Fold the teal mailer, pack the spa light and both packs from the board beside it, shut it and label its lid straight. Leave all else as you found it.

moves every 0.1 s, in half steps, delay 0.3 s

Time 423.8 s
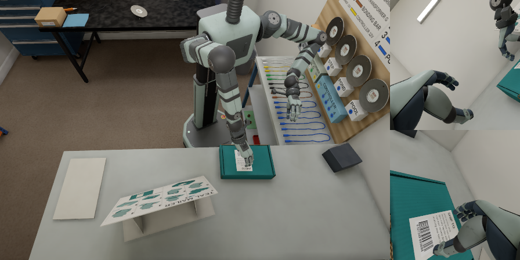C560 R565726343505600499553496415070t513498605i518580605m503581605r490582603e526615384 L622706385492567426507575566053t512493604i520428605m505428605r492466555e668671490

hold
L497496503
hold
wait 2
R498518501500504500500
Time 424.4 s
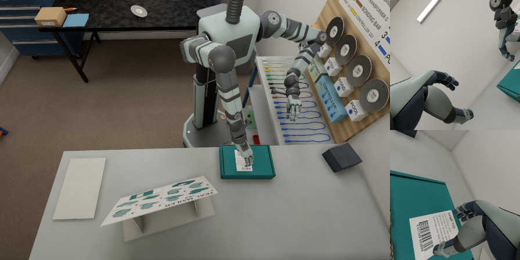C560 R565726343505600499553497415070t513498605i518580605m503581605r490582603e526615384 L622705385492567426507575566053t512493604i520428605m505428605r492466555e668671490

R502536499500506500500
R502538499500504500500
R500530500
R496524501
R496518501
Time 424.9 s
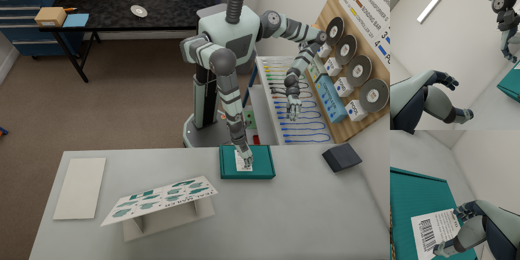C560 R565730343504600499551497414070t513498605i518580605m503581605r490582603e528619383 L621705385492567426507575566053t512493604i520428605m505428605r492466555e668671490

R495516504
Rm501501501
hold
Rm501501502
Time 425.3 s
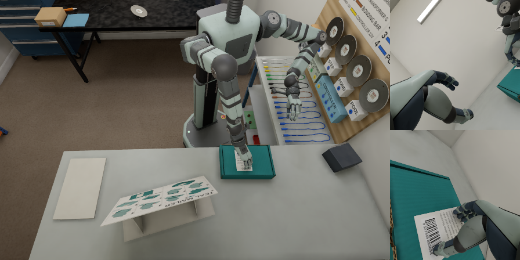C560 R566734342505600498550496414070t513498605i518580605m503580604r490582603e529622382 L621705386492566426507575566053t512493604i520428605m505428605r492466555e668671490

R493512504t500501500m501502502
R493492504
R495468504
R494448502501502498500
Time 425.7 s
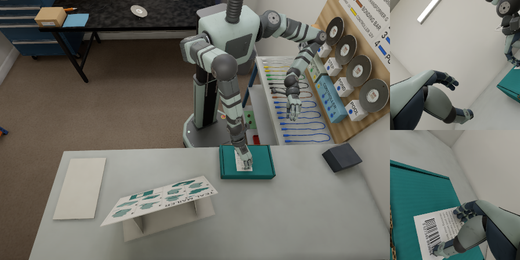C560 R566734342505600498550496414070t513497604i518580605m503580604r490582603e530623382 L622705386492566426507575566053t512493604i520428605m505428605r492466555e668671490

R481444506503502497500m500499499
R450448509506504492500
R420454512510508484500m499499499
R388458516512510478500
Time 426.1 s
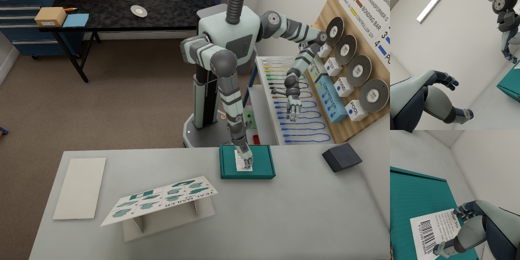C560 R565728342505600499550496413070t513498604i518580605m504582606r490582603e528617384 L622706385492567426507575566053t512493604i520428605m505428605r492466555e668671490

R367462518515512474500
R362466519516512472500
R369470522516512472500
R389476519514510477500
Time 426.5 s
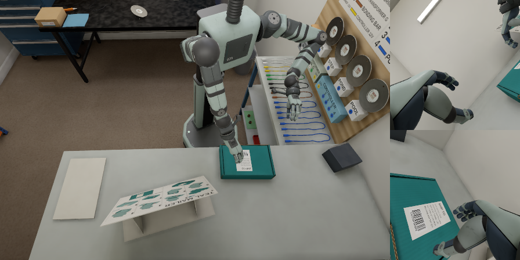C560 R553719344513599503546497411070t513498604i518580605m504581605r490582603e508608385 L622705386492566426507575566053t512493604i520428605m505428605r492466555e668671490

R415482518509508483500
R455490510505504490500
R486496502
hold
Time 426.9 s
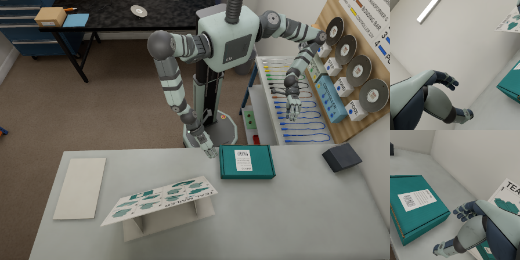C560 R522711349535593513536499407070t513498604i518580605m503581605r490582603e475606391 L621705385492567426507575566053t512493604i520428605m505428605r492466555e668671490

hold
hold
hold
hold
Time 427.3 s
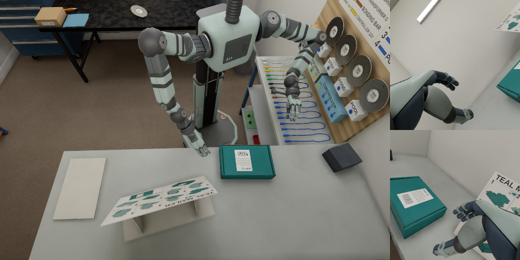C560 R516710350540591515535500406070t513498604i518580605m503581605r490582603e469607394 L621706385492567426507575566053t512493604i520428605m505428605r492466555e668671490

hold
hold
hold
hold
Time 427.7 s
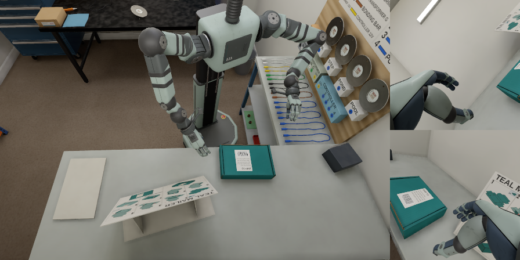C560 R516710350540591515535500406070t513498604i518580605m503581605r490582603e469607394 L621705385492567426507575566053t512493604i520428605m505428605r492466555e668671490

hold
hold
hold
hold
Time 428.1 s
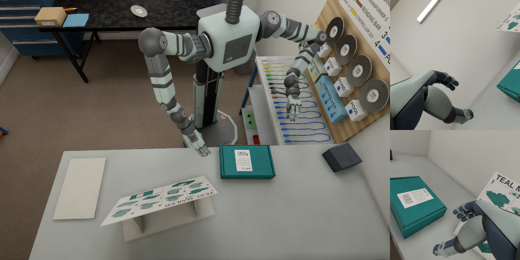C560 R517710350540591515535500406070t513498604i518580605m503581605r490582603e470607394 L621706385492567426507575566053t512493604i520428605m505428605r492466555e668671490

hold
hold
hold
hold
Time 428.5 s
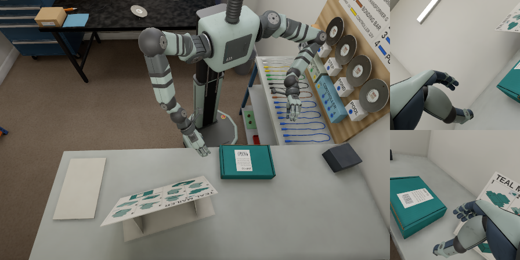C560 R516710350540591515535500406070t513498604i518580605m503581605r490582603e470607394 L621705385492567426507575566053t512493604i520428605m505428605r492466555e668671490

done
